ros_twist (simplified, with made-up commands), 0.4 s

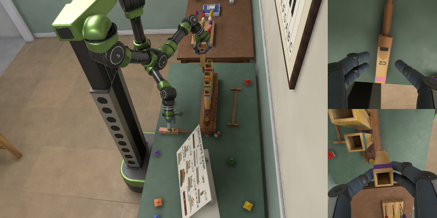R 433 333 312, -2 0 -100, -100 0 2, 23, tips 0 -19 143, 12 21 146, -12 21 146. L 258 -97 68, 0 -1 -100, 1 -100 1, 46, tips 0 32 145, 12 -31 146, -12 -31 147. Base. Camera 583 -1117 1481, -21 62 -76, 98 16 -14

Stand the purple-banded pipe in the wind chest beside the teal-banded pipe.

right_twist: {linear: {x: 0.000, y: 0.000, z: 0.000}, angular: {x: 0.00, y: 0.00, z: 0.00}}
right_gripper: {position: 0.009}
right_thumb: {thumb_x: 0.000, thumb_y: 0.000, thumb_z: 0.000}
right_index: {index_x: 0.000, index_y: 0.000, index_z: 0.000}
right_middle: {middle_x: 0.000, middle_y: 0.000, middle_z: 0.000}
left_twist: {linear: {x: 0.000, y: 0.000, z: 0.000}, angular: {x: 0.00, y: 0.00, z: 0.00}}
left_gripper: {position: 0.045}
left_thumb: {thumb_x: 0.000, thumb_y: 0.000, thumb_z: 0.000}
left_index: {index_x: 0.000, index_y: 0.000, index_z: 0.000}
left_middle: {middle_x: 0.000, middle_y: 0.000, middle_z: 0.000}
cmd_vel: {linear: {x: 0.000, y: 0.000}, angular: {z: 0.000}}
